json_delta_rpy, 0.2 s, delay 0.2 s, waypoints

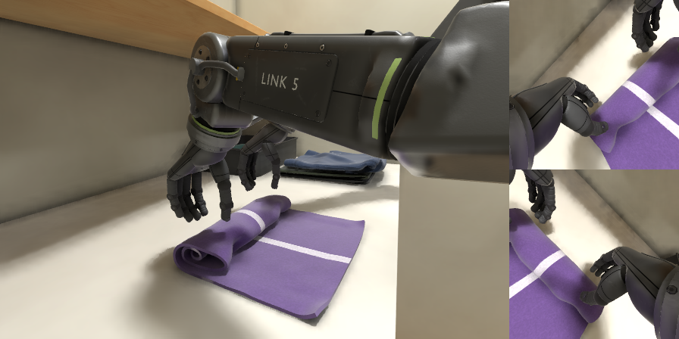R 488 21 73, -15 8 -99, 98 15 -14, 39, tips 13 14 105, 17 65 105, 4 65 105, -10 65 102, -23 67 92. L 491 176 71, -15 -6 -99, -97 19 13, 38, tips 13 -14 104, 18 -65 106, 3 -65 106, -11 -65 103, -23 -67 92. Base. Camera 260 481 220, 45 -86 -22, -89 -46 -1

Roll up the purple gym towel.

{"right": {"position": {"x": 9.8, "y": 0.1, "z": -12.8}, "rotation": {"roll": -0.3, "pitch": -0.3, "yaw": -0.2}, "grip": 0.46, "thumb": {"thumb_x": -0.1, "thumb_y": 0.1, "thumb_z": 0.0}, "index": {"index_x": 0.0, "index_y": -0.5, "index_z": 0.0}, "middle": {"middle_x": 0.4, "middle_y": 0.6, "middle_z": -0.1}, "ring": {"ring_x": 0.0, "ring_y": -1.0, "ring_z": 0.0}, "little": {"little_x": 0.4, "little_y": -0.6, "little_z": -0.2}}, "left": {"position": {"x": 12.2, "y": 0.5, "z": -11.9}, "rotation": {"roll": 0.2, "pitch": -0.7, "yaw": -0.2}, "grip": 0.48, "thumb": {"thumb_x": -0.1, "thumb_y": 0.1, "thumb_z": -0.3}, "index": {"index_x": 0.0, "index_y": 0.1, "index_z": 0.0}, "middle": {"middle_x": -0.1, "middle_y": 0.1, "middle_z": -0.9}, "ring": {"ring_x": 0.0, "ring_y": 0.2, "ring_z": 0.0}, "little": {"little_x": 0.0, "little_y": 1.0, "little_z": 0.0}}, "base": {"forward": 0.2, "left": 0.0, "turn_left": 0.0}}
